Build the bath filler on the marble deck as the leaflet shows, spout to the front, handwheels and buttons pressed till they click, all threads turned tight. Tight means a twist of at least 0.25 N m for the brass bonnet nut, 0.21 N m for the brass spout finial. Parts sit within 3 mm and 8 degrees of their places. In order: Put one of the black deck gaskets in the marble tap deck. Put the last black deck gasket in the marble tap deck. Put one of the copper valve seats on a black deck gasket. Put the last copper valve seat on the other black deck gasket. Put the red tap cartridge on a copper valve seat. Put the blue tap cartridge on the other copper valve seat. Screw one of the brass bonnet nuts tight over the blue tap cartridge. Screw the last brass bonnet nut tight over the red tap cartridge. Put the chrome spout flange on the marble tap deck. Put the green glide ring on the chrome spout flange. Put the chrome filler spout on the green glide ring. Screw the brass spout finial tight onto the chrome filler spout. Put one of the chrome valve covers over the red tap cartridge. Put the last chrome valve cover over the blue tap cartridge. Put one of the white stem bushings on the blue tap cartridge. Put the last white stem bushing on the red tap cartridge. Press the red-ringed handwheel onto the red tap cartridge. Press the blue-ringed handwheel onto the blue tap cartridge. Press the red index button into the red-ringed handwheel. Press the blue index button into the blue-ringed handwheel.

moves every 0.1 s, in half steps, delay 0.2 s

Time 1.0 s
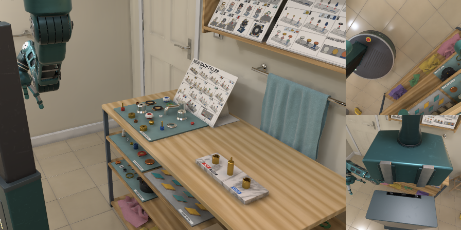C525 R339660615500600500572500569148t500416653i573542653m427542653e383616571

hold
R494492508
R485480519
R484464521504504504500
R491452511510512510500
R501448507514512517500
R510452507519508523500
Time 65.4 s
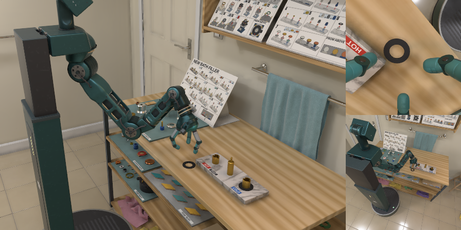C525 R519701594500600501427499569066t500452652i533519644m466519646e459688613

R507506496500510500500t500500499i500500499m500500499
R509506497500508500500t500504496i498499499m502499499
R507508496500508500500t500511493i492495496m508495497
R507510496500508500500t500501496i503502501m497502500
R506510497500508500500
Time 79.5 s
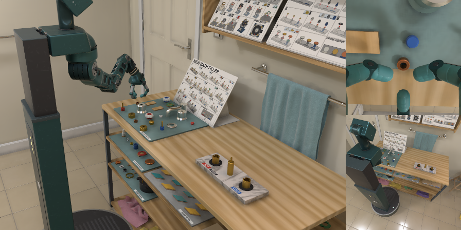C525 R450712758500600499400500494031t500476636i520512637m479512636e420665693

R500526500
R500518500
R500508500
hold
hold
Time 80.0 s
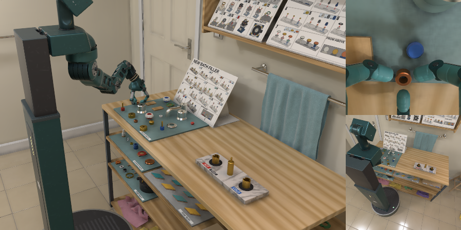C525 R450720758500600500400500494031t500476636i520512637m479512636e420666692

Rt500502500i497498500m502499500
Rt500508500i492496500m507496500
Rt500506500i495497499m505497500
Rt500502499i497498498m503498499
Rt500499500i498499500m501499500
Rt500503500i496498500m504498500
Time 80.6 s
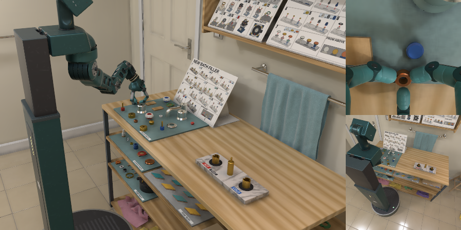C525 R450720758500600500400500494020t500482636i515509637m484509636e420667692

hold
Rt500504500i500500501m501499500
Rt500501499i498499498m502499498
Rt500502497i495497496m504497496
Rt500502498
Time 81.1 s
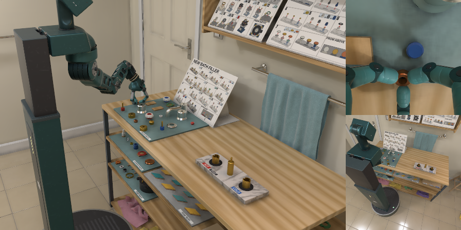C525 R450720758500600500400500494016t500483637i513508637m485508637e420667692

R500502500
Rm505497497
Rt500503498i494497496m506497496
Ri493496496m507496496
R500500500t500504498i493496495
R500488500
R500472500
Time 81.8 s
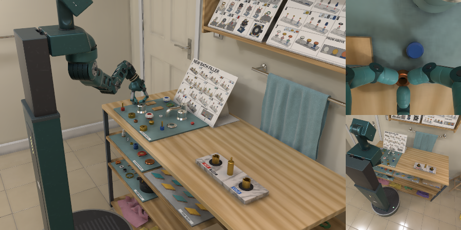C525 R450720758500600500400500494016t500483636i513508636m485508636e420667692

R501444501
R500422500500498500500
R496408501500494500500
R491408503500488500500
R483426505500478500500
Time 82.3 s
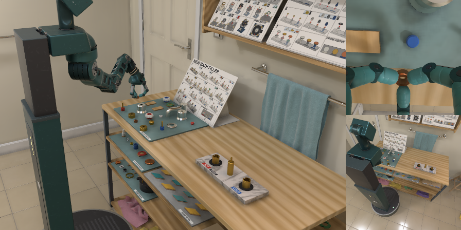C525 R450708758500600500400500493015t500483636i513508636m486508636e420665693

R476450506499470501500
R476470506499470501500
R481482507500476500500
R489492503500486500500
hold
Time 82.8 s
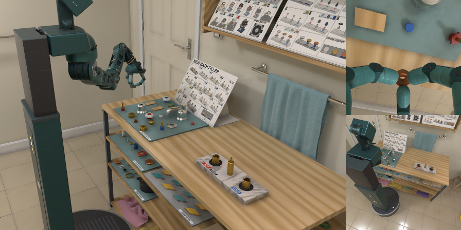C525 R445693759500600500404500472015t500483636i513508636m486508636e418662695

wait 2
B500500499
B500500494
B500500486
B500500478
R503500500 B500500471
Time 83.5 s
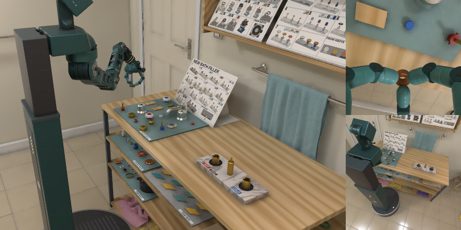C525 R444692759500600500405500469015t500483636i513508636m486508636e418663695

B500500464
B500500457
R501498499 B500500450
B500500444
R503500497 B500500439
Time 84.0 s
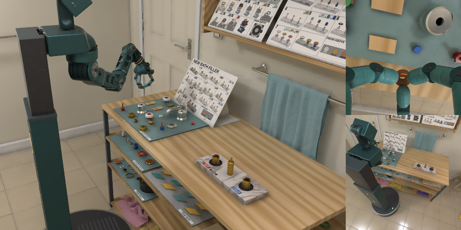C525 R461692752500600500402500479015t500483636i513508636m486508636e427662691

R501500499500502500500 B500500434
R501500499 B500500428
B500500424
B500500420
B500500418
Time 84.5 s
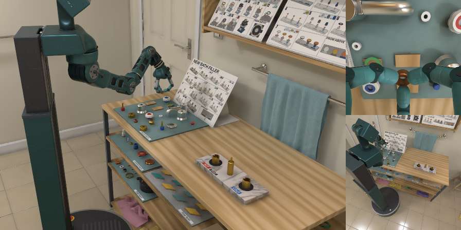C525 R491692732500600500400500502015t500484636i513508636m486508636e444662680

Ri493497495m508497495 B500500416
B500500414
B500500412
Ri493497495m508497495 B500500410
Ri493497495m508497495 B500500410
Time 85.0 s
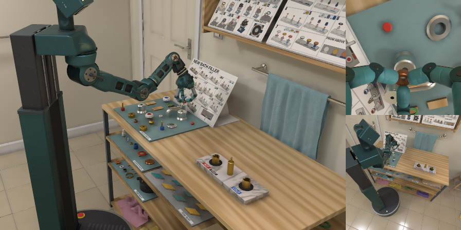C525 R522692697500600500405500532015t500484636i513508636m486508636e462662661

Ri493497495m508497495 B500500412
Rm508497495 B500500413
Rm508497495 B500500415
Ri493497496m508497495 B500500418
Ri493497496m508497495 B500500420
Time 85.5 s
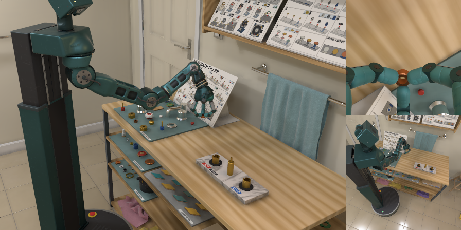C525 R542692651500600500420500560015t500484636i513508636m486508636e475662635

Ri493497496m508497495 B500500425
Ri493497495m508497495 B500500429
Ri493497495m508497495 B500500434
Ri493497495m508497495 B500500439
Ri493497496m508497495 B500500445
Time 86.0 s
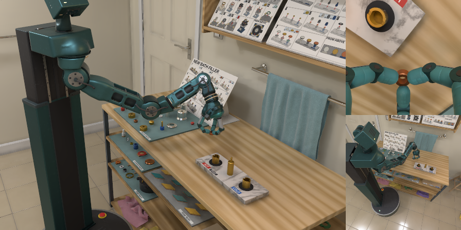C525 R548692607500600500440500580015t500484636i513508636m486508636e478662611

Ri493497496m508497495 B500500451
R500500503i493497496m508497495 B500500458
Ri493497495m508497495 B500500465
Ri493497495m508497495 B500500472
Ri492497495m508497495 B500500479
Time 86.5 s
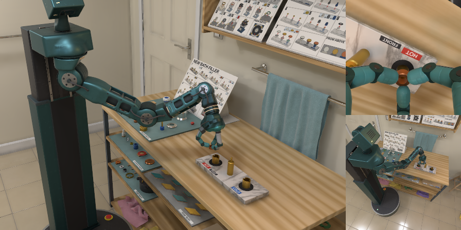C525 R544692577500600500456500590015t500484636i513508636m486508636e476662594

Ri493497496m508497495 B500500487
R500498503500498500500i493497496m508497495 B501500494
Ri493497495m508497495 B508500498
Ri493497495m508497495 B521500498
Ri493497495m508497495 B537500497
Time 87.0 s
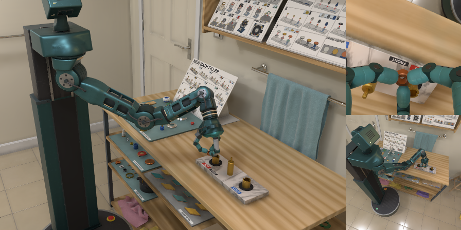C525 R541692567500600500462500592015t500483636i513507636m486508636e475662588

Ri493497496m508497495 B550500496
Ri493497496m508498495 B556500496
Ri493497496m508498495 B556500495
Ri492497495m508498495 B549500495
Ri492497495m508498495 B537500496
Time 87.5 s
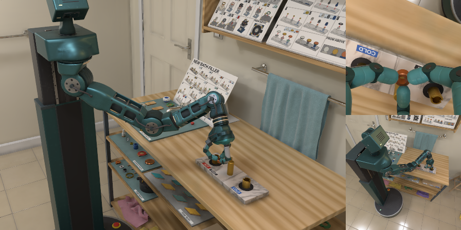C525 R552692549500600500462500593015t500483636i513507636m486508636e486663571

Ri492497495m508498495 B521500498
Ri492497495m508498495
Ri492497495m508498495
Ri492497495m508498495
R500500500i492497495m508498495
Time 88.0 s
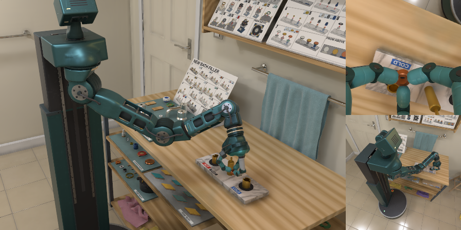C525 R561693533500600500463499593015t500483636i513507636m486508636e495662557

Ri492497495m508498495
Ri492497495m508498495
Ri492497495m508498495
Ri492497495m508498495
Ri492497495m508498495
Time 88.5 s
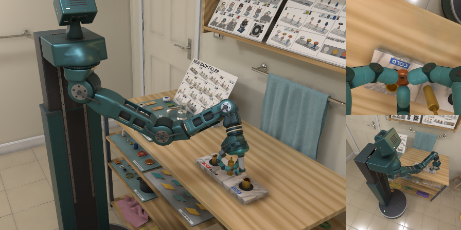C525 R561692534500600500463500593015t500483636i513507636m486508636e495662557

Ri492497495m508498495
R503500500500498500500i492498495m508498495
R510500507500488500500i492498495m508498495
R518498513500476500500i492498495m508498495
R525498518500468500500i492498495m508498495
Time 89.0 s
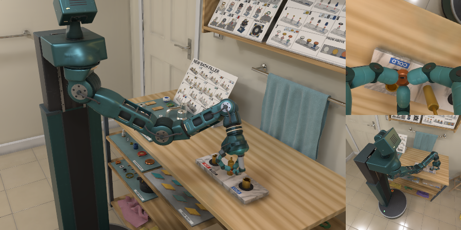C525 R561692534500600500463500593015t500483636i513507636m486508636e495662557

R531500518501464499500i492498495m508498495
R532500519501462499500i492498495m508498495
R532500519501462499500i492498495m508498495
R531500521499462499500i492498495m508498495
R529502519499462499500i492498496m508498495
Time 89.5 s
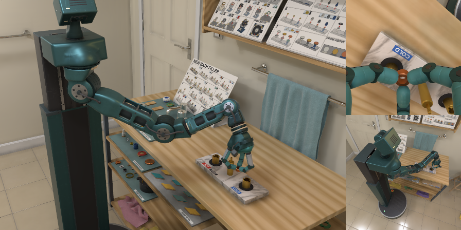C525 R567692539500600500439499579015t500483636i513507636m486508636e496660558

R529504519501462499500i492498496m508498495
R529510519501464499500i492498495m508498495
R525528515501470499500i492498495m508498495
R520542512500476500500i492498495m508498495
R511542506500486500500i492498495m508498495
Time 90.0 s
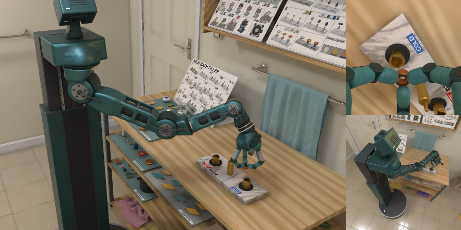C525 R575693544500600500416500554015t500483636i513507637m486508636e498656558

R504530504i492498495m508498495
R499516501i492498495m508498495
Ri492498495m508498495
Ri492498495m508498495
Ri492498495m508498495
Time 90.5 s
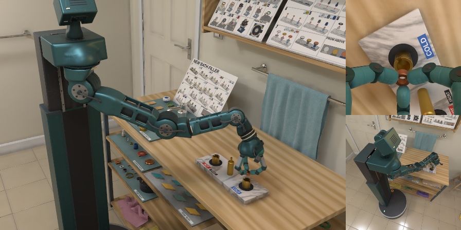C525 R578702546499600500410499544015t500483636i513507636m486508636e498657559

R500502500i492498495m508498495
R500514500i492498495m508498495
R499526499i492498495m508498495
R497530500i492498495m508498495
R500526500500500497500i492498495m508498495
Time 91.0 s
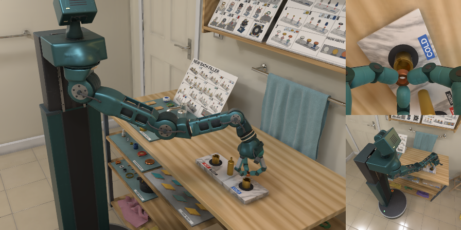C525 R578704546499600500410499544015t500483636i513507636m486508636e497657558

R500522500i492498495m508498495
R500518500i492498495m508498495
Rt500503498i492498495m508498495
Ri492498495m508498495
R500500500i492498495m508498495
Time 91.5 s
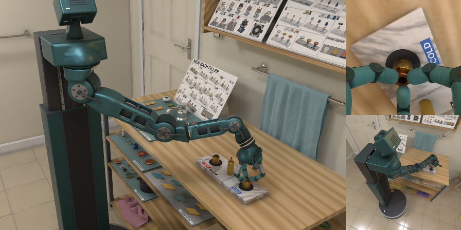C525 R577710545500600500410500544015t500483636i513507636m486508636e496660559

Ri492498495m508498495
Ri492498495m508498495
Ri492498495m508498495
Rt500502499i496499498m504499498
Rt500500499i499500500m501500500
R500500500t500499500i501501500m499501500
Rt500498500i502501500m498501500
Rt500497500i503502500m497502500
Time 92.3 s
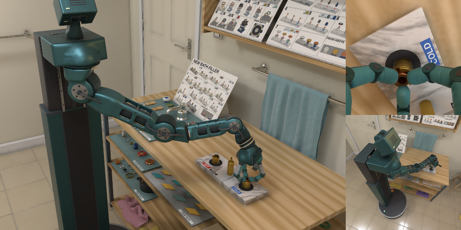C525 R578710545501600500410500544015t500483636i513507637m486508636e496660559

Rt500496500i503502500m497502500
Rt500496500i505503500m497502500
hold
hold
hold
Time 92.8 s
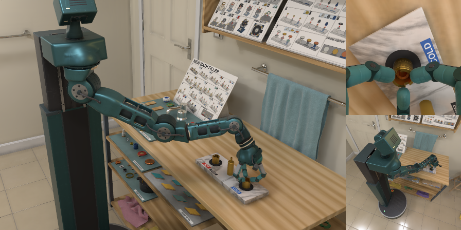C525 R578710545501600500410500544025t500478636i517510636m482510636e496660559

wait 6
R499500499
hold
hold
hold
R500482500t500499500i501501500m498501500
R499460501
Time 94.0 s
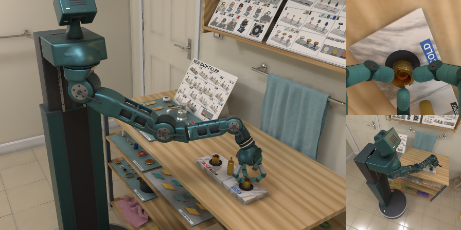C525 R577710545501600500410500544028t500478636i519511637m481511636e496660558

R494428506
R487412515499498501500
R466424543499492501500
R445454569501488501500
R429482585501484501500
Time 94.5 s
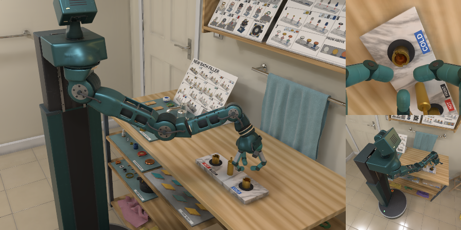C525 R576695547501600500410501544030t500477636i520512637m479512636e497659559

R424494592500482503500
R423502593500482503500
R423502593500480503500
R424502592500480503500
R426502593500478503500
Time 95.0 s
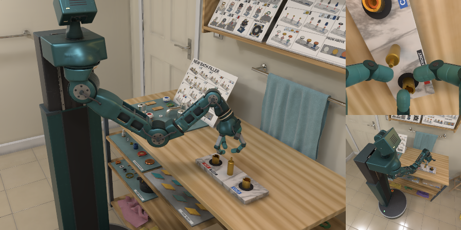C525 R558691569501600500405501530030t500477636i520512637m479512636e489672569

R426502593500478503500
R424502592500476503500
R427502589501476501500
R431502585501478501500
R436502580500478503500
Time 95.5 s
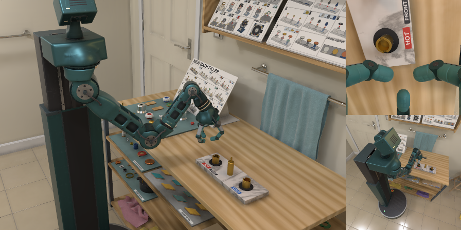C525 R538691593501600500401501510030t500477636i520512637m479512636e478681581

R440502574500478503500
R455500554501484501500
R471500533501490501500
R488500514
hold
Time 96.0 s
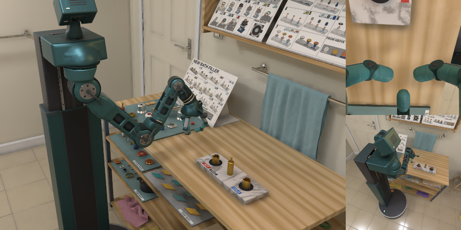C525 R524691611501600500400501494030t500477636i520512637m479512636e470685590

R500500500500500500500
hold
B499500500
B490500497
B475500492
B462500488
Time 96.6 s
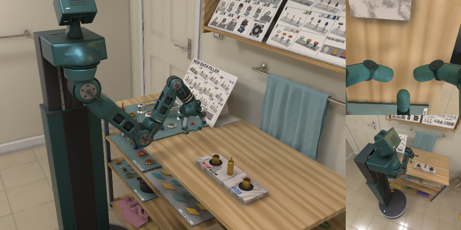C525 R523691612500600500400500492030t500477636i520512637m479512636e469686591

B459500487
B466500489
B482500494
B495500503
B502500515
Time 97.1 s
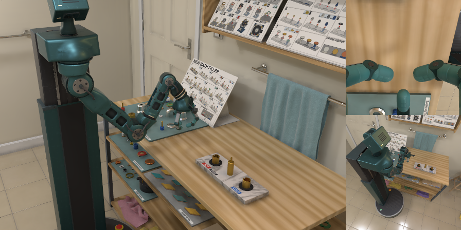C525 R514691623501600499400501496030t500477636i520512637m479512636e461686603

B501500528
R497500506 B500500540
B500500550
R498500504 B500500560
B500500567
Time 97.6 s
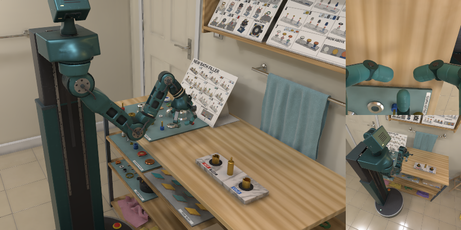C525 R513691630500600500401500490030t500477636i520512637m479512636e460686608

B500500573
R499498501500498500500 B500500578
B500500582
R499500501 B500500583
R500500500 B500500582
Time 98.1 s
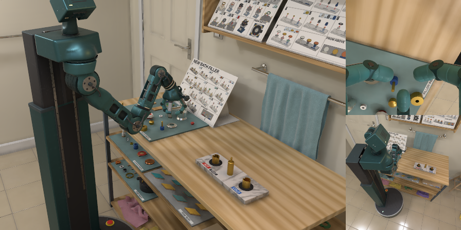C525 R501691656500600500406500465030t500477636i520512637m479512636e455685622

B500500580
B500500576
B500500570
B500500563
B500500554
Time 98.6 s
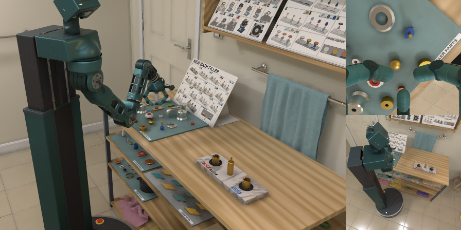C525 R479691683500600500420500440030t500477636i520512637m479512636e445685637

R501500499 B500500543
B500500532
R501500499 B500500521
R501500499500502500500
R503500497
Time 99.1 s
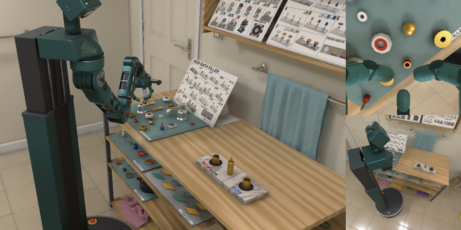C525 R462691696500600500433500426030t500477636i520512637m479512636e437685645

hold
hold
hold
hold
R489512497
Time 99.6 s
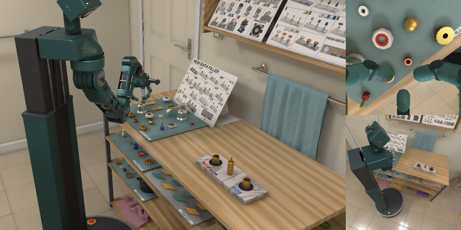C525 R461691697500600500433500426030t500477636i520512637m479512636e437685645

R476528495
R462546495500498500500
R456558495
R469552494
R486536497
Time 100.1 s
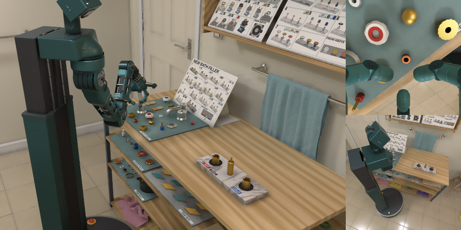C525 R456698696500600500434500425030t500477636i520512637m479512636e433689642

R500518500
hold
R500500500
hold
hold
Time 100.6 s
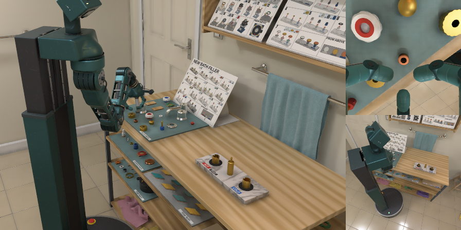C525 R453705696500600500434500425030t500477636i520512637m479512636e430693636

hold
R500512500500494500500
R500528500500488500500
R501548499500488500500
R501558499500488500500
R500554500
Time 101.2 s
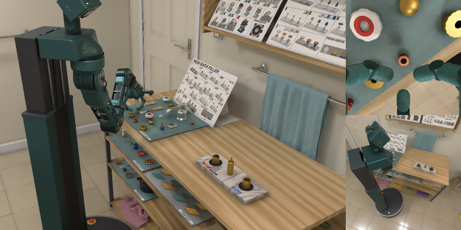C525 R453707696500600500437500423030t500477636i520512637m479512636e430694635

R500540500
R500528500
R500518500
hold
hold
